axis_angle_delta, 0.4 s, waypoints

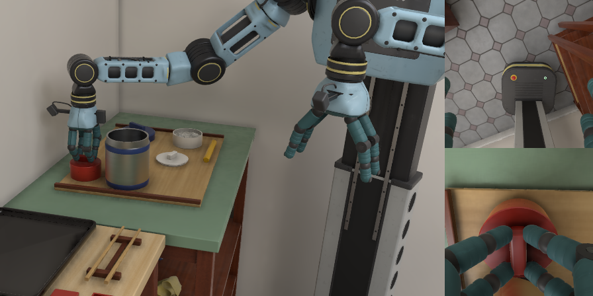R 415 -582 925, -1 0 -100, -86 -50 1, 7, tips 18 -12 129, 19 11 130, -19 11 130, -19 -12 129. L 472 86 1132, 0 0 -100, 0 -100 0, 112, tips 19 66 131, 19 -66 131, -19 -66 131, -19 66 131. Base. Camera 1209 368 1435, -77 -52 -36, -58 81 7

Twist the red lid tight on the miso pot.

right position: 0.1 -0.2 -0.2; rotation: -0.24 -0.21 0.95 0.7; gripper: 0.0; thumb: 0.0 0.0 0.0; index: 0.0 -0.1 -0.1; middle: 0.0 -0.1 -0.1; ring: 0.0 0.1 -0.1
left position: 0.1 -0.1 0.0; rotation: 0.97 -0.22 -0.13 0.1
base: 0.0 0.0 0.1
